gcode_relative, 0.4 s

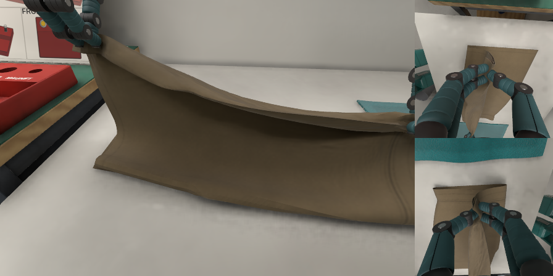R 391 -230 913, -1 1 -100, -100 0 1, 0, tips 0 -16 144, 12 -1 144, -12 -2 145. L 444 193 986, 0 0 -100, 100 1 0, 0, tips 0 13 144, 12 1 145, -12 1 144. Base. Head 6 40. Camera 192 9 1040, 76 8 -64, 10 -99 0

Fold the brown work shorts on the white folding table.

T1 G91 G1 X10.7 Y0.1 Z-11.5
T2 G91 G1 X24.8 Y0.3 Z-24.2
